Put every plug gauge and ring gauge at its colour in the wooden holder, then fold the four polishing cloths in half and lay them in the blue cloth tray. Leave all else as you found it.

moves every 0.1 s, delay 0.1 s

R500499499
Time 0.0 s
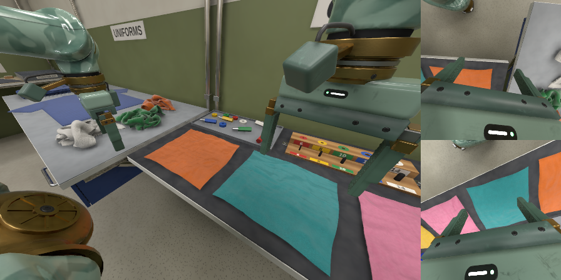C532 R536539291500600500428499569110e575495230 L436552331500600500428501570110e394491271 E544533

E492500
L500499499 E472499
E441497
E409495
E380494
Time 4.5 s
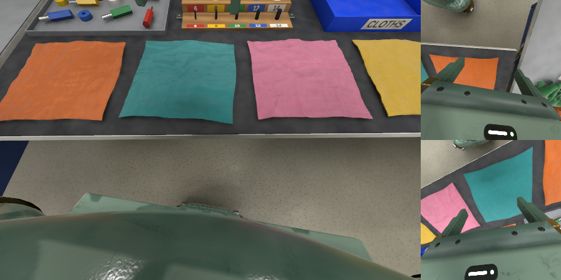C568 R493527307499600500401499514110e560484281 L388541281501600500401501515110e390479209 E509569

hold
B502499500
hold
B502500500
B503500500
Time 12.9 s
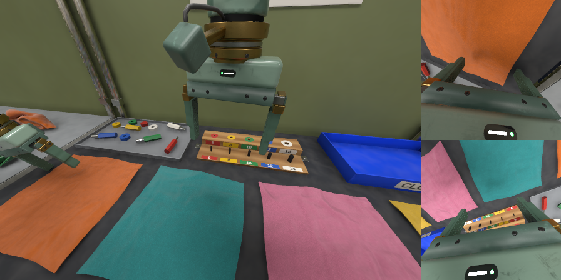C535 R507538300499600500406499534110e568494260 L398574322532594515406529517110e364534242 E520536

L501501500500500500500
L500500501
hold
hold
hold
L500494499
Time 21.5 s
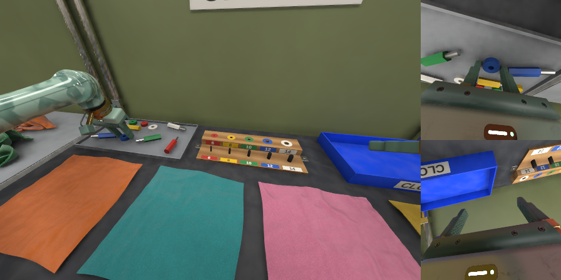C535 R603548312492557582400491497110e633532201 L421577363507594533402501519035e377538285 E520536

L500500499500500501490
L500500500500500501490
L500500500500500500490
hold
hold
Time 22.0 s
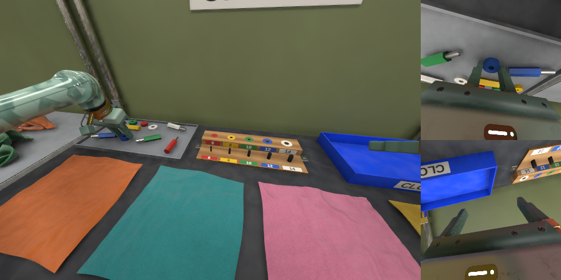C535 R603548312492557582400491497110e633532201 L421577363507594534402500519035e377538285 E520536

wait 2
L499495499
L499490499
L500484500
L501480500
L505476498e503490505
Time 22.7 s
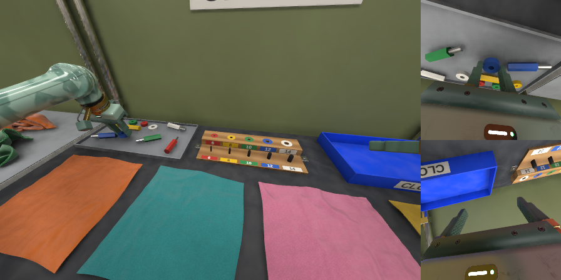C535 R603548312492557582400491497110e633532201 L421573363506594534402500519035e377538285 E520536

L512475496500501500500
R500499499 L524481494500502500500
L536490492500502500500
L546496490500502500500
L552498488500503500500
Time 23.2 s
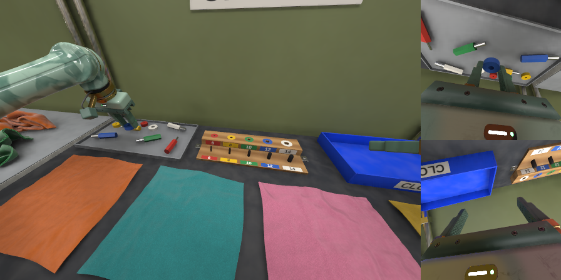C535 R603548312492557582400491497110e633532201 L436564360507594534402499522035e383532291 E520536

L554499487500504499500
L554500487500504499500e522487519
L553500487500503499500
L554499487500503500500
L553500487500503500500
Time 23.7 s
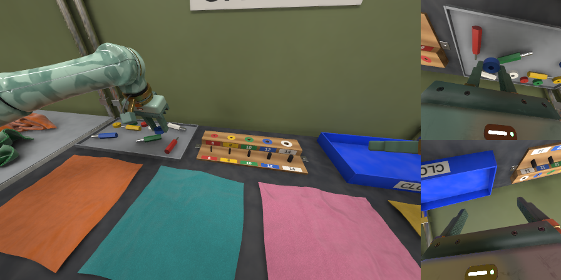C535 R603548312493557582400491497110e633532201 L465564353509594533404500528035e396526302 E520536

L553500487500504500500
L553499487500504499500
L554499488500503499500
L554499488500503499500
L554499487500503500500
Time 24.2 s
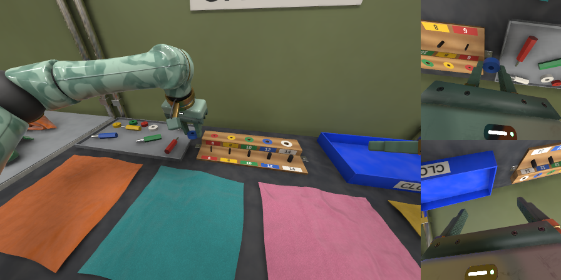C535 R603548312493557582400491497110e633532201 L494565346511594532406500533035e417520312 E520536

L553499487500503500500
L553499487501504499500
L553499488501504499500
L553499488500503499500
L554499487500503499500
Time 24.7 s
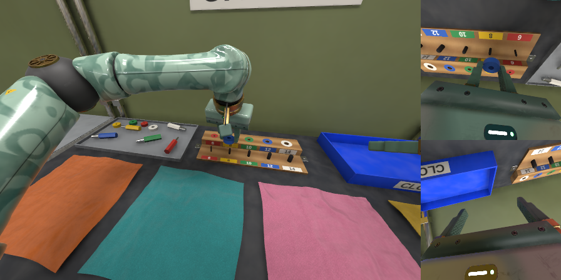C535 R603548312493557582400491497110e633532201 L520565340513594531408500539035e438517315 E520536

L552499488501503499500
L546499490501503499500
L537498492500503499500
L527498494
L519499495501501500500
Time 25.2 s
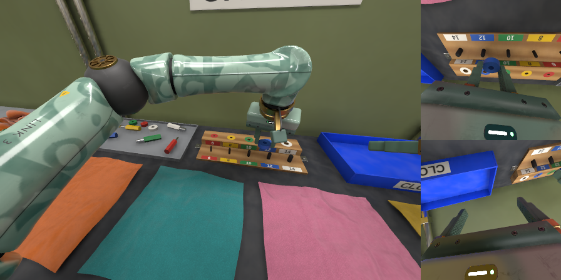C535 R603548312493557582400491497110e633532201 L545565334515594530410500543035e462517312 E520536

L510499497501501500500
hold
hold
hold
hold
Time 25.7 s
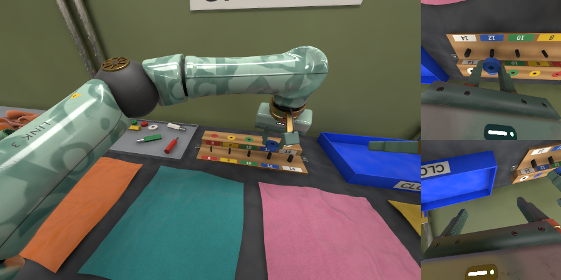C535 R603548312492557582400491497110e633532201 L549565333515594531410500544035e468518311 E520536

hold
L500501500
L500504499
L500508498
L500509498
L500508499
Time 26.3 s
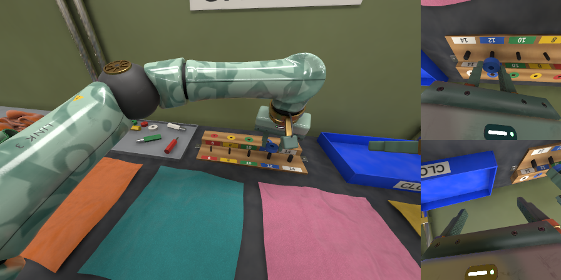C535 R603548312492557582400491497110e633532201 L549568333515594531410500544035e468519311 E520536

L500506499
L500503499
hold
hold
L500500499
L500502499
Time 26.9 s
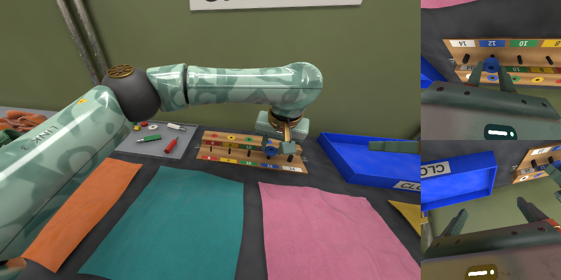C535 R603548312492557582400491497110e633532201 L549570333515594531410500544035e468521312 E520536

L499504499
L499505500
L500507500
L500508499
L499507499
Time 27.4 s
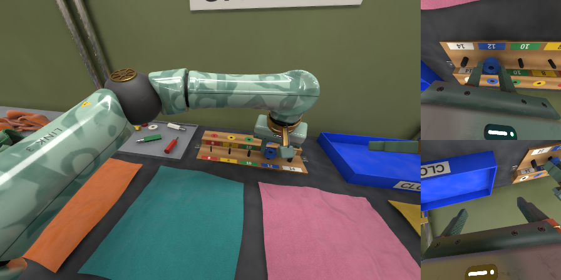C535 R603548312492557582400491497110e633532201 L549574333515594531410500544035e468522312 E520536

L499506499
L500504499
L500502499
hold
hold
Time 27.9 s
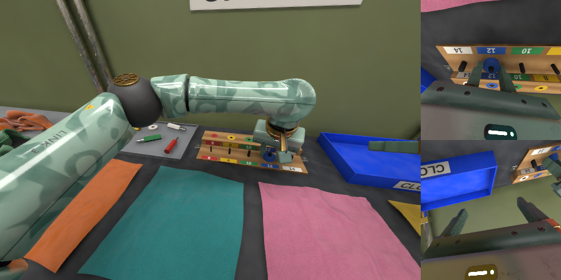C535 R603548312492557582400491497110e633532201 L549577333515594531410500544035e468524312 E520536

hold
L499499499500500500511
hold
hold
hold
L500500500
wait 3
L500495499
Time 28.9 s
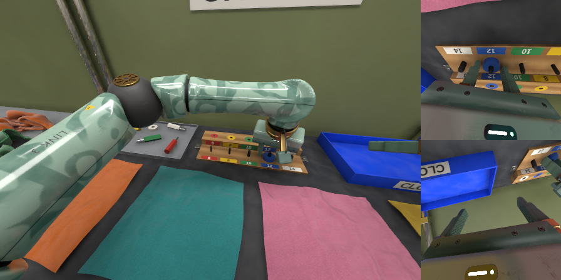C535 R603548312492557582400491497110e633532201 L549577333515594531410500544046e468524312 E520536

L500490499
L500484499
L499481500
L495478501
L489478504500499500500
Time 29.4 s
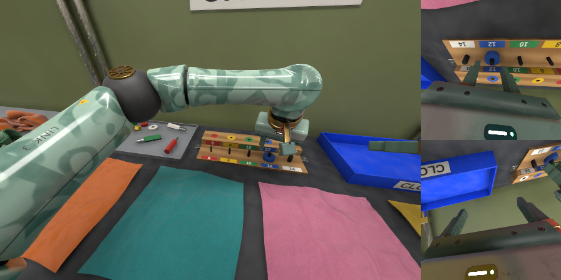C535 R603548312492557582400491497110e633532201 L549570333515594531410500544046e468521312 E520536

L477483509500498500500
L466490514500497500500
L457495518500496500500
L451498521500496500500
L449499522500496500500
